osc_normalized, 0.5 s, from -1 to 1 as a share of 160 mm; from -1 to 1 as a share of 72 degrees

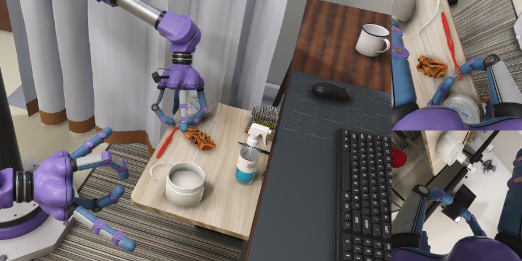R 691 -175 169, 67 72 -16, 17 6 98, 30, tips 0 -25 163, 146 0 158, 0 25 163, -146 0 157. L 597 218 8, 28 -42 -87, -82 -57 1, 28, tips 0 24 163, 145 0 159, 0 -24 163, -146 0 158. Camera 1060 -666 849, -32 69 -65, 86 49 10

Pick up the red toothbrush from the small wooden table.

[0.000, 0.000, 0.000, 0.000, 0.000, 0.000, 0.69, 0.000, 0.000, 0.000, 0.000, 0.000, 0.000, 0.000, 0.000, 0.000, 0.000, 0.000, 0.000, -0.002, 0.001, -0.030, 0.000, 0.000, 0.000, 0.71, 0.000, 0.000, 0.000, 0.000, 0.000, 0.000, 0.000, 0.000, 0.000, 0.000, 0.000, 0.000]
